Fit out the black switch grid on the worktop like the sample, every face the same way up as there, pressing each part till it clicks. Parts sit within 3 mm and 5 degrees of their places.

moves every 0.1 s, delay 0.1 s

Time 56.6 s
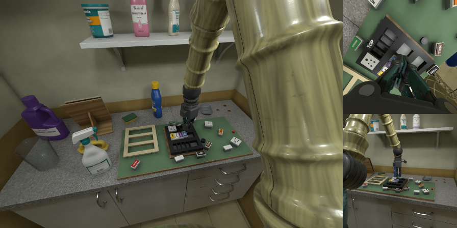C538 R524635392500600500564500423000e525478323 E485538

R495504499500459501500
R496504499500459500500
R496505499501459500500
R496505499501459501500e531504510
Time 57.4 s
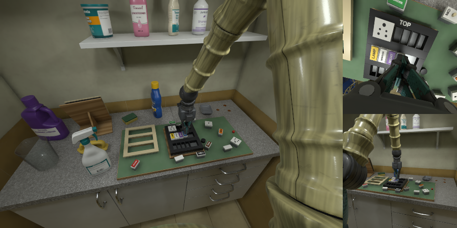C538 R521638392500600500598500520000e547480330 E485538

hold
hold
hold
R500508499
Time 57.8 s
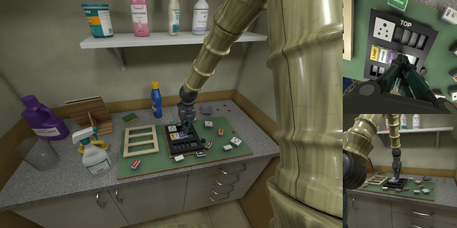C538 R521638392500600500598500519000e547480330 E485538

R499516499
R499519500
R500516500
R500515500
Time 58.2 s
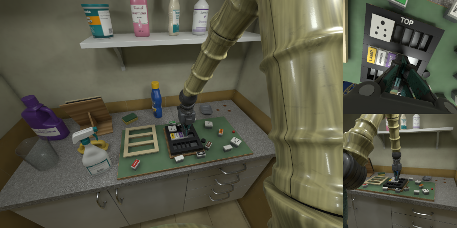C538 R521644391500600500598500519000e546483333 E485538

R500516500
hold
hold
R500507500
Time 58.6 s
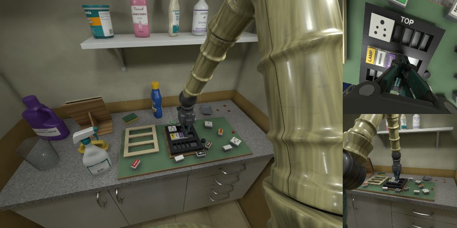C538 R521644392500600501598500519000e545484335 E485538

R502497502499502500540
R512489508499510500540
R522484515500521500540
R530489519500534500538
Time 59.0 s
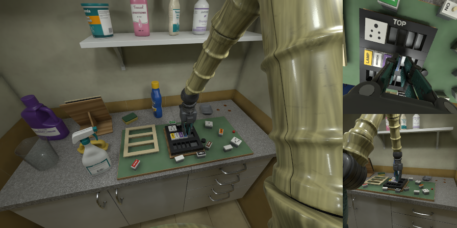C538 R525641394500600500600500509029e547483332 E485538

R534498523499544500500
R535503525499548500500
R534503524500548499500
R534502522500548499500
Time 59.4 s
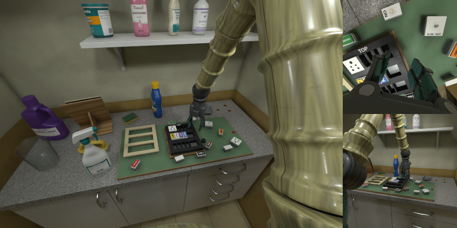C538 R540640403499600500584500446054e546484333 E485538

R534502523500548499500
R535503524500548499500
R535504524499547499500e488516514
R533503522500545499500e490517515
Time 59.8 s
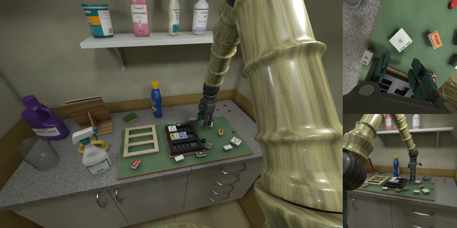C538 R555641413500600500527500404054e540489339 E485538

R529502519500539499500
R517501511500523499500
R505500503500508499500
hold
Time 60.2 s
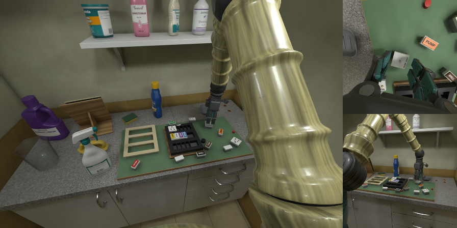C538 R565642420500600499481499402054e536496344 E485538

R499499499
R500502500
R500515499
R499526498
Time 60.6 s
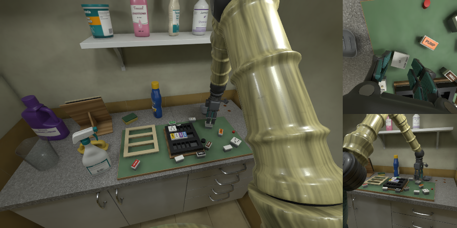C538 R565643420500600500481500402054e536496345 E485538

R499521499
R500508500501500500480
hold
hold
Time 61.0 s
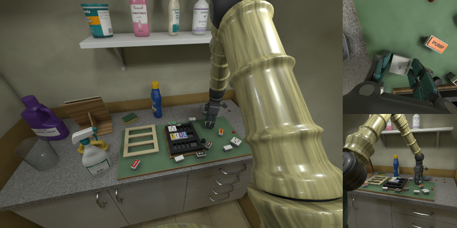C538 R565650419500600500481500402050e537500348 E485538

hold
R499497500
R499479500
R497461498500498500500
